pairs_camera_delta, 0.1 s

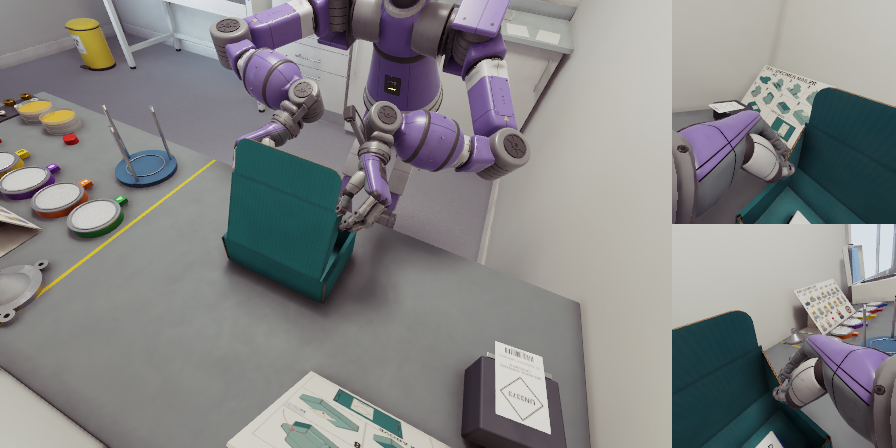R -169 -78 630, -4 100 -6, -97 -5 -22, 1, tips 18 39 124, 21 58 126, 4 50 123, -13 49 122. L 9 -5 581, -66 74 11, -53 -57 63, 1, tips 17 -39 124, 20 -59 127, 4 -52 124, -12 -47 121. Base. Camera 1378, 8 -67 -74

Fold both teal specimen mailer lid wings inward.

R: position x=+4 y=+11 z=+26 rotation rx=+1.0 ry=-0.1 rz=-0.7 grip=-1 thumb thumb_x=-3 thumb_y=+11 thumb_z=-4 index index_x=-1 index_y=-12 index_z=-4 middle middle_x=+0 middle_y=+0 middle_z=+0 ring ring_x=+0 ring_y=+0 ring_z=+0 | L: position x=+0 y=+10 z=+27 rotation rx=+1.0 ry=+1.3 rz=+0.6 grip=-1 thumb thumb_x=-3 thumb_y=-13 thumb_z=-5 index index_x=+0 index_y=+14 index_z=-5 middle middle_x=+0 middle_y=+2 middle_z=-1 ring ring_x=+0 ring_y=-1 ring_z=+0 | base forward=+0 left=+0 turn_left=+0.0
